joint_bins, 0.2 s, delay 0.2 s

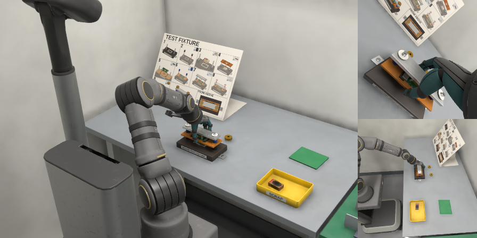R joints -69 36 -48 105 15 18 22, 515 209 54, 0 -2 -100, 100 -2 0, 50, tips 14 8 104, 20 71 105, 5 71 106. Torso joints 463. Base. Camera -611 -636 952, 66 56 -50, 62 -78 -5

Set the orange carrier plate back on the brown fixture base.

128 128 128 128 128 128 128 114 127 128 129 128 128 128 128 128 128 128 128 128 128
